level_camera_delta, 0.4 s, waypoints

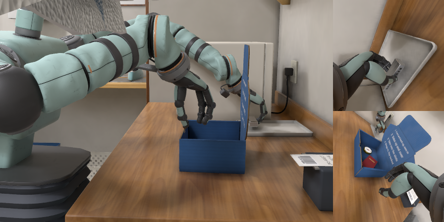R 55 166 848, 7 100 5, 79 -8 61, 29, tips 13 18 104, 18 60 105, 4 60 105. L 282 264 1363, 3 95 30, -99 0 11, 22, tips 13 -22 104, 18 -56 105, 3 -57 105. Base. Camera 298, 0 17 99, 100 0 0

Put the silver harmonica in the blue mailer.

R499500500500500500501t500500500m501501500 L473413461501501500485t501482495i499511496m500507498 B500500500
